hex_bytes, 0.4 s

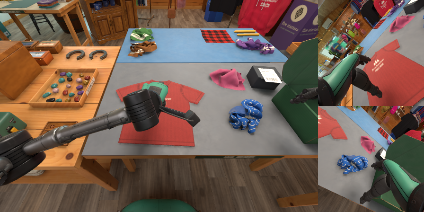R 461 331 245, 0 100 0, 0 0 100, 96, tips 15 -12 123, 21 106 124, 4 106 125, -13 107 122, -28 104 102. L 0 357 305, -3 96 28, -25 26 -93, 96, tips 15 12 123, 21 -106 124, 4 -106 125, -13 -107 122, -28 -104 102. Base. Head 0 43. Camera 498, 0 76 65, 100 0 0

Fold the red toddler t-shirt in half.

800800800800800800000800800800800800800800800800800800800800800800530A409F363E83973B000800800800800800800800800800800800800800800800800800800800800
